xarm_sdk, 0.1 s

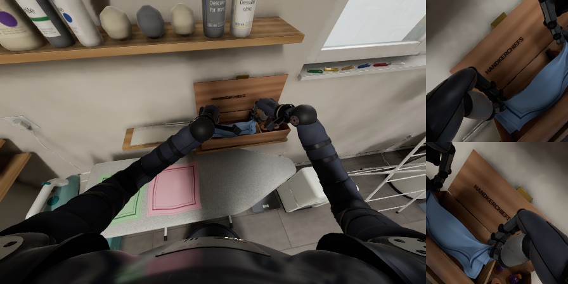R 588 -185 1149, 33 17 -93, 82 43 38, 0, tips 15 33 124, 23 47 124, 6 44 124, -10 43 56, -22 41 51. L 561 -7 1142, 36 -5 -93, -92 13 -37, 0, tips 16 -38 125, 25 -50 125, 6 -49 126, -10 -43 56, -22 -42 51. Base. Head 0 54. Camera 123 0 1603, 58 0 -81, 0 -100 0
right.set_servo_cartesian([588.3, -184.8, 1148.5, 157.8, 0.0, 117.5])
right.set_gripper_position(0)
right.move_thumb(15.2, 32.9, 123.7)
right.move_index(23.4, 46.5, 124.2)
right.move_middle(5.9, 44.2, 124.2)
right.move_ring(-9.8, 42.9, 56.3)
right.move_little(-22.0, 41.4, 51.2)
left.set_servo_cartesian([561.2, -6.7, 1141.9, -158.4, 0.1, -98.1])
left.set_gripper_position(0)
left.move_thumb(15.6, -38.0, 125.0)
left.move_index(24.7, -50.0, 125.5)
left.move_middle(6.1, -49.1, 125.9)
left.move_ring(-10.2, -43.3, 56.2)
left.move_little(-22.2, -41.6, 50.9)
base.move(0.0, 0.0, 0.0)
head.move(0.0, 54.4)

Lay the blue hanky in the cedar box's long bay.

right.set_servo_cartesian([581.0, -185.5, 1141.0, 159.5, 0.0, 117.7])
right.move_thumb(15.8, 41.5, 121.3)
right.move_index(21.9, 42.4, 122.4)
right.move_middle(5.5, 41.3, 122.7)
right.move_ring(-9.9, 43.0, 56.2)
right.move_little(-21.8, 41.4, 51.1)
left.set_servo_cartesian([553.4, -8.4, 1131.8, -159.9, -0.2, -98.1])
left.move_thumb(16.3, -51.2, 120.5)
left.move_index(22.2, -43.1, 122.7)
left.move_middle(5.5, -42.7, 122.4)
left.move_ring(-10.6, -42.8, 56.7)
left.move_little(-21.6, -41.8, 51.5)
base.move(-0.1, 0.0, 0.0)
